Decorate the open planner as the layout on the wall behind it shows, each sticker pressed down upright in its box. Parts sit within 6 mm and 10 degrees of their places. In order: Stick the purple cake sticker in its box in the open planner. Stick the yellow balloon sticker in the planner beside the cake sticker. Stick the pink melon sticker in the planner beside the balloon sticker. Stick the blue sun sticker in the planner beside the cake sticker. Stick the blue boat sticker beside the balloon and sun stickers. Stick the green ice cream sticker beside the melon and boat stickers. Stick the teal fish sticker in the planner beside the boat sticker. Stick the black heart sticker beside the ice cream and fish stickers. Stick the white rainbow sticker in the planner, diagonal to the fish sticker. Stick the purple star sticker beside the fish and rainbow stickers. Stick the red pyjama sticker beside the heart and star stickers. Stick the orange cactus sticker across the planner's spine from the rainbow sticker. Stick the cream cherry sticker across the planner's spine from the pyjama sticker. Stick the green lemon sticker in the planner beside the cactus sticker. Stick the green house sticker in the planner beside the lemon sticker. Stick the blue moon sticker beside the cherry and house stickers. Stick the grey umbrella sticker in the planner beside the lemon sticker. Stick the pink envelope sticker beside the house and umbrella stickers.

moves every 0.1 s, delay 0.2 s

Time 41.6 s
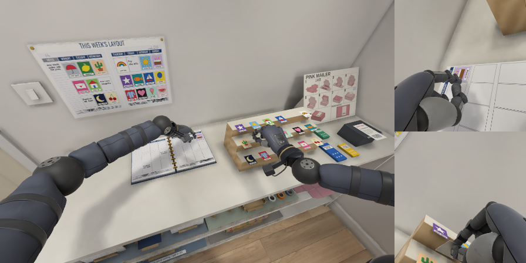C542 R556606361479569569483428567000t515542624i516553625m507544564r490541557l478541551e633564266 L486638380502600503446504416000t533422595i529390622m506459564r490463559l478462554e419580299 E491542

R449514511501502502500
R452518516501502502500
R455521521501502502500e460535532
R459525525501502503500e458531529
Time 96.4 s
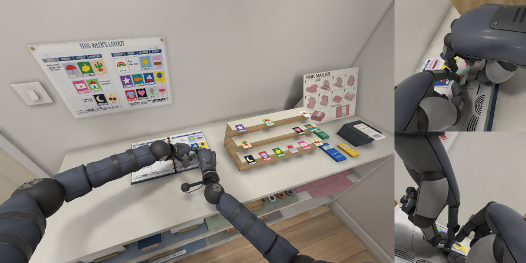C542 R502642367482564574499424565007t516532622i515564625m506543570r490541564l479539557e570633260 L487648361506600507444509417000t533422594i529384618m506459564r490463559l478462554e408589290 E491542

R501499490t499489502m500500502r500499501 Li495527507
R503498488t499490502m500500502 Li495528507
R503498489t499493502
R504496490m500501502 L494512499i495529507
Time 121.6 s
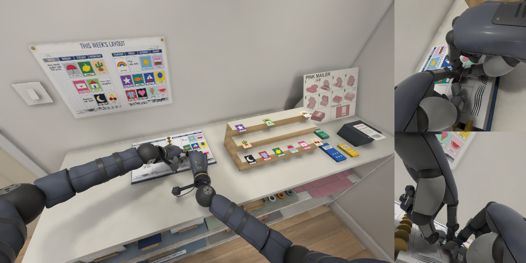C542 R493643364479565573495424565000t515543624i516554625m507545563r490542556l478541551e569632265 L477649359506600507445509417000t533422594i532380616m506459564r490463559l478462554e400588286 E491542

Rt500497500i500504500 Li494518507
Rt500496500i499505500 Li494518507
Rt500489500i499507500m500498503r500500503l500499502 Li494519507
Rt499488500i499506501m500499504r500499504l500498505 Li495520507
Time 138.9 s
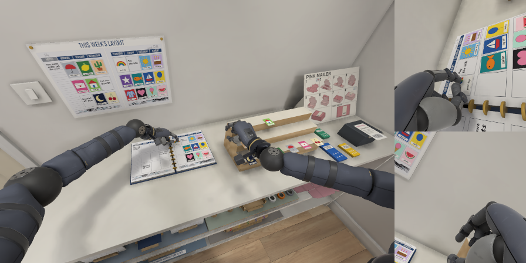C542 R536610370464571561482431570010t515529624i515564626m507543574r490541566l478539559e624577281 L462644381503600503438504421000t533422594i530388620m506459564r490463559l478462554e407582293 E491542

R524494502498495501500 L495512499
R513501505498496501500
L502499501
R500502502 L505492502i498503502
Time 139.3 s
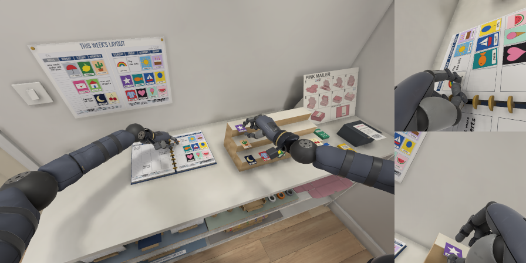C542 R551604369458572555477432570010t515529624i515564626m507543574r490541566l478539559e632567271 L461647379504600504438505422000t533422594i530387620m506459564r490463559l478462554e405584292 E491542

R499501501 L504488502i498503502
L501488500e498490503
L499492499i500501500
hold
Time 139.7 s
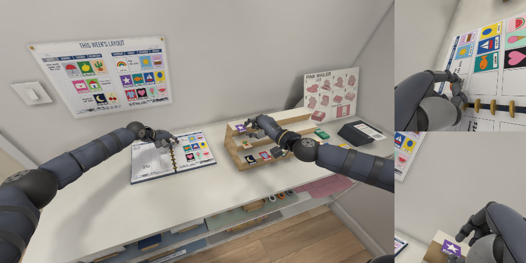C542 R552605369456572554476433571010t515529624i515564626m507543574r490541566l478539559e632567270 L462644378503600503438504421000t533422594i529390621m506459564r490463559l478462554e405582292 E491542

hold
hold
R498509505502500501500 L499497499i500499500
R496516510503500502500 L498495498
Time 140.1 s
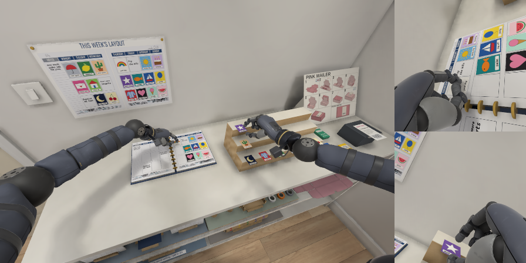C542 R552604369457572554476433571010t515529624i515564626m507543574r490541566l478539559e632567270 L462643378503600503438504421000t533422594i528391622m506459564r490463559l478462554e405581292 E491542

R496516513503500502500 L497493497500498500500
R496509513503501502500t500503500i500495500 L495492494500497501500
R497505508t500504500 L491493491500497501500
R499502503t500504500i501494500 L490494488500497500500
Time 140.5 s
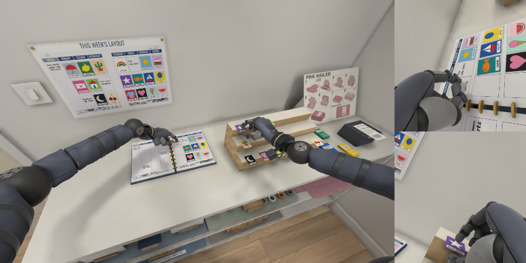C542 R551609373455569556478430568010t515529624i515564626m507543574r490541566l478539559e629574272 L461641378503600503439504421000t533422594i529390621m506459564r490463559l478462554e403580291 E491542

Rt500504500i501494500 L490497488
R500499499t500504500i501494500 L491499489500498500500
R501499498t500504500i500499500 L493501492500498500500
R501499497t500505500i500500499 L495501495
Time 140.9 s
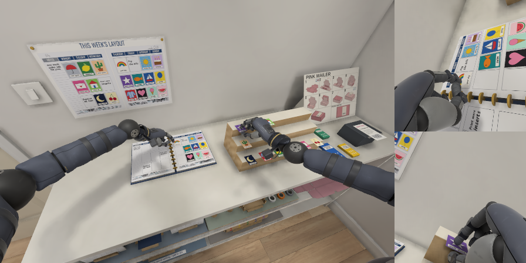C542 R550611376455568557479429567002t515533624i516558626m507543574r490541566l478539559e628577273 L458638373502600503442504418000t533422594i529390621m506459564r490463559l478462554e397578288 E491542

Rt500505500
R500498498t500505500 L499500499
hold
R500497499t500504499i501495499m500500499
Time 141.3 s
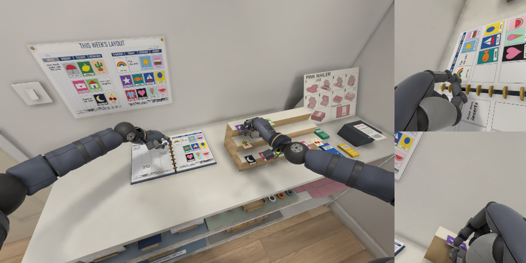C542 R550610375455568557479429567000t515539624i516557625m507543574r490541566l478539559e629576273 L455638371502600503444504417000t533422594i529390622m506459564r490463559l478462554e394578286 E491542

Rt500507497i501490497m500500497r500500497l501500498
Rt501510496i502488496
Rm500500497r500500497l501500497
Rm500500497r500500497
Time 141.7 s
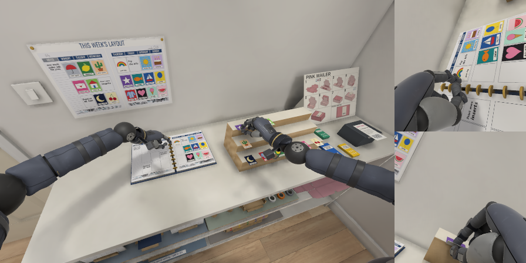C542 R550609374455568557479429567000t515542624i516555625m507543573r490541565l479539559e629576273 L455639371502600503444504417000t533422594i529390622m506459564r490463559l478462554e394578286 E491542

R500499500m500500497l500500498
R500495500m500500497r500500497l500500498
R501490499m500500497r500500497l500500498
R501483498m500500497l500501498
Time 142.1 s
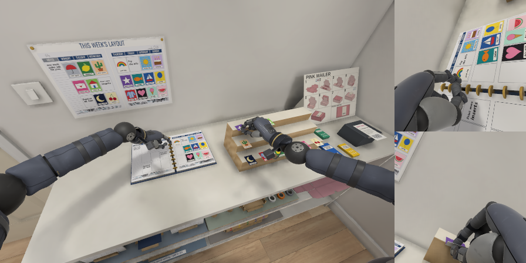C542 R550609374455568557479429567000t515542624i517553625m507543569r490541561l479539556e629576273 L455639371502600503444504417000t533422594i529390622m506459564r490463559l478462554e394578286 E491542

R499477496m500500497r500501497l500501498
R493477497500500501500m500500497l500501498 L500499500500499500500
R483483498500501502500 L500500500
R467493499500502502500m500501498r499501499l500501499e491502520
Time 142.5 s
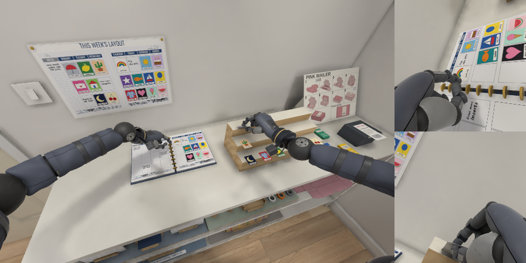C542 R550602374455568557479429567000t515542624i517553625m507544565r490541558l479540553e630571272 L455638371502600503444504417000t533422594i529390622m506459564r490463559l478462554e394578286 E491542

R453502500500503502500e483513530
R447510502500503502500
R446517502499503502500
R448521502500503502500
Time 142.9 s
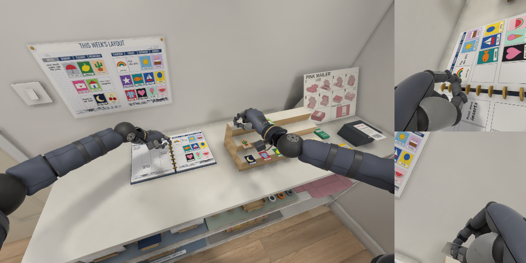C542 R537598373454567559483429568000t515543624i517553625m507544563r490542557l478541552e626572280 L455638371502600503444504417000t533422594i529390622m506459564r490463559l478462554e394578286 E491542

R449524502500502502500e462532528
R450526502500502502500e460531524
R451527503500502502500e457532520
R452530502500503502500e455533515
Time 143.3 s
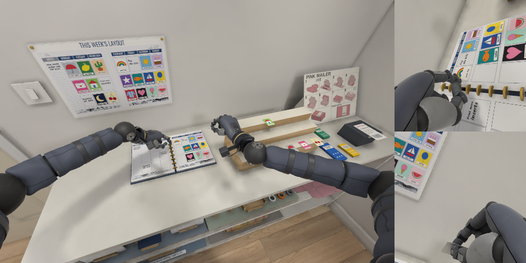C542 R515607374454566560488429569000t515543624i517553625m507545563r490542556l478542551e612585293 L455638371502600503445504417000t533422594i529390622m506459564r490463559l478462554e394578286 E491542

R453531502500503502500e454531511
R454533502500502502500e453529506
R457534502500502502500e454527502
R467533501500503502500e461523498
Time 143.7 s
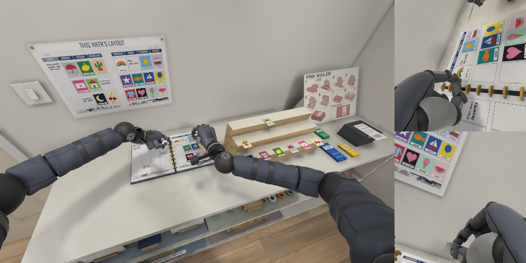C542 R494620375455565562492429570000t515543624i517553625m507545563r490542556l478542551e593599300 L455638371502600503445504417000t533422594i529390622m506459564r490463559l478462554e394578286 E491542

R478530500
R489523500500501501500
R497517499
R501512498
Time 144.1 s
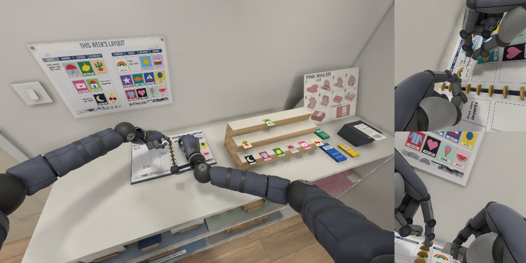C542 R479634376455563563496428570000t515543624i517553625m507545563r490542556l478542551e576609300 L455639371502600503445504417000t533422594i529390622m506459564r490463559l478462554e394578286 E491542

R502511496
R501509496
R501507497
hold
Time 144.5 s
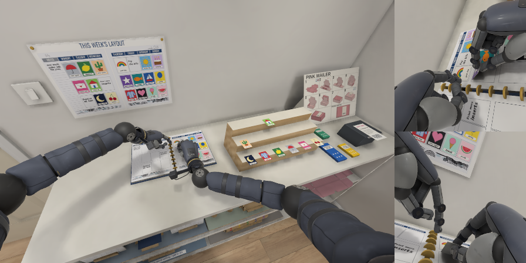C542 R478640375455563563497428570000t515543624i517553625m507545563r490542556l478542551e574612298 L455638371502600503445504417000t533422594i529390622m506459564r490463559l478462554e394578286 E491542

hold
hold
L507501500
L514503500
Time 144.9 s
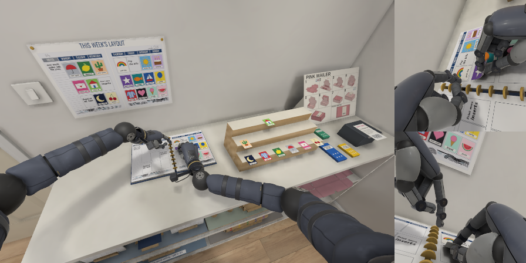C542 R479642374455563563497428570000t515543624i517553625m507545563r490542556l478542551e574613297 L455638371502600503445504417000t533422594i529390622m506459564r490463559l478462554e394578286 E491542

L518507499
L519510499
L516512500
L511513500
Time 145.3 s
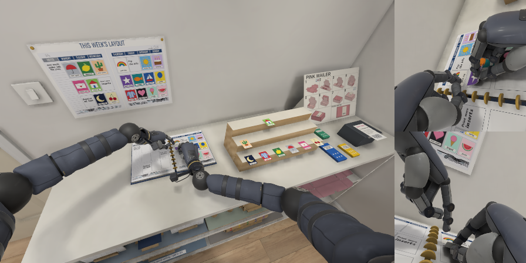C542 R479642375455563563497428570000t515543624i517553625m507545563r490542556l478542551e574613297 L460640371502600503445504417000t533422594i529390622m506459564r490463559l478462554e397579287 E491542

L504514498
L498515496
L493516494e496503496
Rt502510496r500501499l500500499 L489518493499500501500e495503495
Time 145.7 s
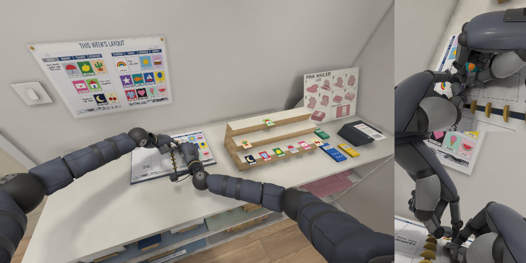C542 R479642375455563563497428570000t515542624i517553625m507545563r490542556l478542551e574613297 L465645371502600503445504417000t533422594i529390621m506459564r490463559l478462554e400583289 E491542

L491516495
L494513497497500502500i498505503
Li497510505
Li496512505
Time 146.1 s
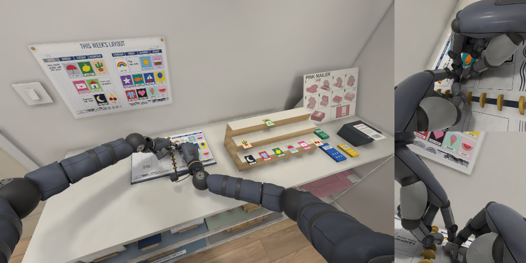C542 R479642375455563563497428570000t515542624i517553625m507545563r490543556l478542551e574613298 L463648370504600506444507417000t533422594i532380617m506459564r490463559l478462554e398584287 E491542

R500501501 Li496513506
Li495515507
Li495518507
hold
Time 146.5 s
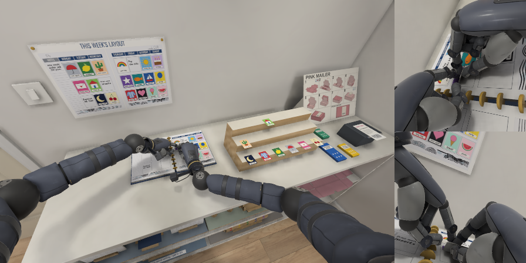C542 R479642375455563563497428570000t515543623i517553625m507545563r490543556l478542551e574613297 L463649369505600506444508418000t533422594i531380616m506459564r490463559l478462554e398584287 E491542

Rt502508497i501492497 Li495519507
Rt501504499i500496499 Li495521507
Rt500499500i500501500 Li495522507
Rt500498500i500502500 Li495523507
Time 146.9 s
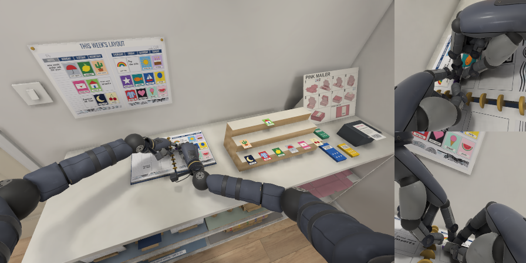C542 R478642375455563563497428570000t516543624i517553625m507545563r490543556l478542551e573613297 L463648370505600506444508418000t533422594i530382617m506459564r490463559l478462554e398584287 E491542

Rt500497500i500503500 Li495524507
Rt500496500i500504500 Li495524507
Rt499490500i499508500m500500502r500499502l500499501 Li495525508
Rt499489500m500499507r500498506l501498505 Li495525508
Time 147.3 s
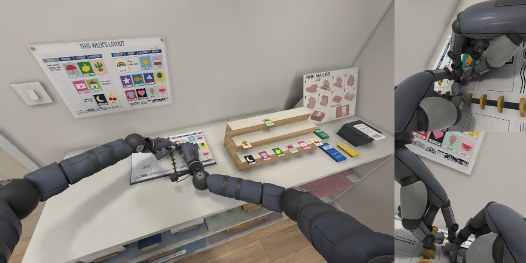C542 R479642375455563563497428570000t516540624i517555625m507545563r490543556l478542551e573613297 L463648370505600507444508418000t533422594i530384618m506459564r490463559l478462554e398584287 E491542

Rt499489500i499505501m500500506r500499505l501499504 Li495526508
Rt499490500i499504501m500500503r500499503l500500504 Li495525507
Ri499505501m500498504r500500502l500499504 Li495526507
R499500499t498491501i498506501m499499504r500500502l501499504 Li495527507
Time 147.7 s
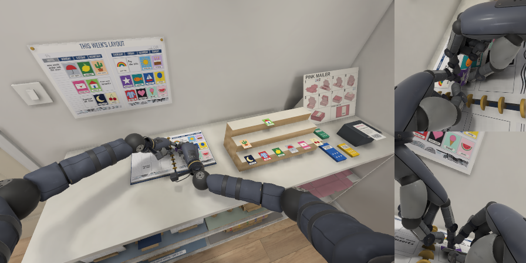C542 R479642375455563563497428570004t516533623i516561624m507544568r490541560l478540554e573613297 L463648370506600507444509418000t533422594i529385619m506459564r490463559l478462554e398584287 E491542

R498498497t498491502i498507501m499499504r500500502 Li495528507
R499498496t498492502r500500502l501500502 Li495529507
R500498495t499493502i500499500m500501502r500500502 Li495529506
R501498492r500500502 Li495529506
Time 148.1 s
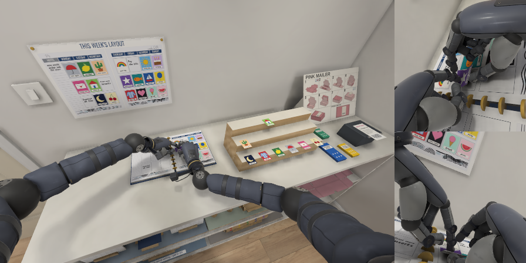C542 R479642375455563563497428569010t515529623i515566625m506543572r490541563l479539559e573613297 L463648370506600507444509418000t533422594i529387620m506459564r490463559l478462554e398584287 E491542

R502497488t500495501 Li495530506
R503496486r500499501
R502495489t501501500i500499500
R508492489499500498500t501505500 L497509499i495529506
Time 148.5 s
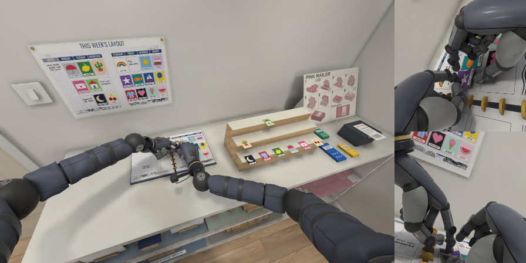C542 R479640372455563563497428570015t514524625i515565626m506543574r490541565l479539560e576613296 L463647370506600507444509418000t533422594i529388621m506459564r490463559l478462554e398584287 E491542

R516488487499500497500t501506499 L503500503
R528486485500501496500e532488496 L505493502i496528505
R541485484500501495500e541483493 L504489498i497524502
R548484484500500495500e547479488 L503493493
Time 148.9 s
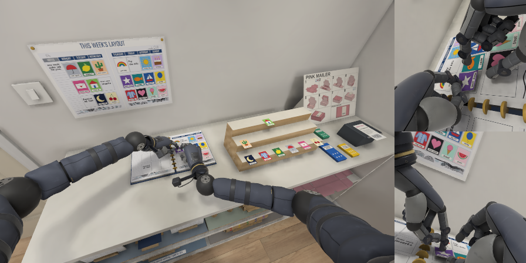C542 R484636366457565563496429570012t515527625i515565626m506544574r490540566l479539560e582612294 L465646371505600506444508418000t533422594i527397624m506459564r490463559l478462554e399583288 E491542

R550486485500500496500e547476484 L503498490i502494499
R551487486500501496500e545473483 L500508490i504482498
R552489487500501496500 L496516493i504481498
R552491489500500496500 L495515496i502487498
